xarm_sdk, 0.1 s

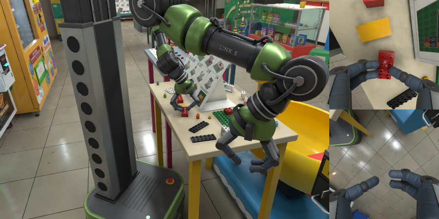R 576 -361 166, 0 0 -100, 100 0 0, 19, tips 0 -18 129, 12 17 131, -12 17 131. L 250 105 20, 0 0 -100, 95 32 0, 19, tips 0 18 130, 12 -18 131, -12 -18 131. Base. Camera 605 -820 542, -39 80 -46, 90 43 -3
right.set_servo_cartesian([576.4, -360.7, 166.0, -179.9, -0.1, 90.0])
right.set_gripper_position(126)
right.move_thumb(0.0, -18.5, 129.4)
right.move_index(11.5, 17.3, 130.6)
right.move_middle(-11.5, 17.3, 130.6)
left.set_servo_cartesian([250.3, 104.8, 20.4, 180.0, -0.1, 108.9])
left.set_gripper_position(127)
left.move_thumb(0.0, 18.3, 129.7)
left.move_index(11.5, -17.5, 130.9)
left.move_middle(-11.5, -17.7, 131.1)
base.move(0.0, 0.0, 0.0)

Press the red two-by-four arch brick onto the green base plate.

right.set_servo_cartesian([576.5, -360.9, 165.8, -179.9, 0.0, 90.0])
right.set_gripper_position(129)
right.move_thumb(0.0, -18.8, 129.4)
right.move_index(11.5, 17.8, 130.5)
right.move_middle(-11.5, 17.8, 130.5)
left.set_gripper_position(0)
left.move_thumb(0.0, 13.3, 129.7)
left.move_index(11.5, -12.5, 130.9)
left.move_middle(-11.5, -11.7, 131.1)
base.move(0.1, 0.0, 0.0)
